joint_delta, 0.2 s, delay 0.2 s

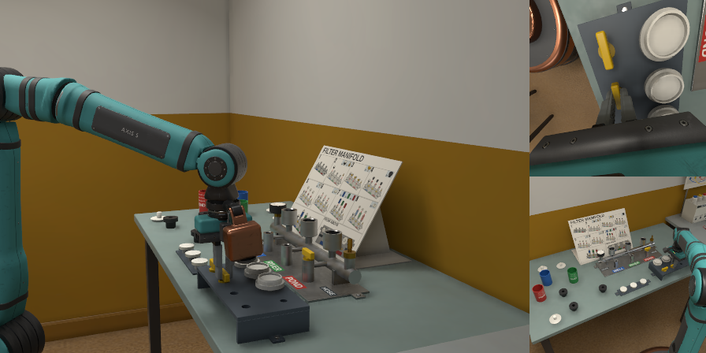R joints 29 -2 112 0 71 54, 551 -268 64, 0 0 -100, 99 13 0, 11. Camera 380 -1315 439, 24 96 -16, 97 -24 0

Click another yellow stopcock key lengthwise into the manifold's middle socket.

R495492460500548505490
